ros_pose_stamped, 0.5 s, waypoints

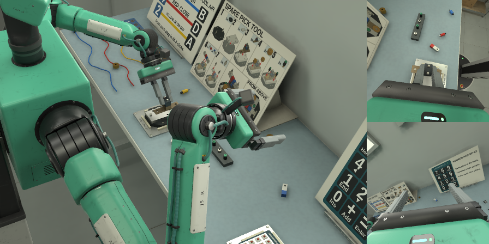R 434 -424 1360, 90 18 -40, 4 -94 -34, 110. L 481 187 974, 3 -62 -78, -100 -5 0, 19. Base. Camera -122 -1189 2125, 33 69 -64, 89 -45 -2
right_pose: {position: {x: 0.4342, y: -0.4243, z: 1.3599}, orientation: {x: -0.834, y: 0.075, z: -0.524, w: 0.154}}
right_gripper: {position: 0.1100}
left_pose: {position: {x: 0.4811, y: 0.1869, z: 0.9742}, orientation: {x: 0.684, y: -0.650, z: 0.240, w: 0.227}}
left_gripper: {position: 0.0193}
base: {forward: 0.0000, left: 0.0000, turn_left: 0.000}

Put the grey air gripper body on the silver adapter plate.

right_pose: {position: {x: 0.4343, y: -0.4246, z: 1.3597}, orientation: {x: -0.834, y: 0.075, z: -0.525, w: 0.154}}
left_pose: {position: {x: 0.4673, y: 0.2108, z: 0.9657}, orientation: {x: 0.663, y: -0.671, z: 0.232, w: 0.235}}
left_gripper: {position: 0.0002}
